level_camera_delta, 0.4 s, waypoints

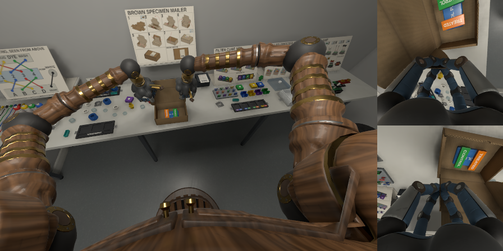R -24 586 647, -9 94 34, -87 -24 43, 5, tips 0 -13 178, 12 0 179, 0 12 179, -12 -1 179. L -253 585 616, 1 94 34, 62 26 -74, 4, tips 0 11 178, 12 1 178, 0 -12 178, -13 -1 178. Base. Head -8 56. Camera 770, 0 83 56, 100 0 0

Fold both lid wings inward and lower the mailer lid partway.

R490511484516517505495t500509495i486497492m499485491r513504492 L519506493511471497496t500491495i486496492m503511494r513505493 B500500500
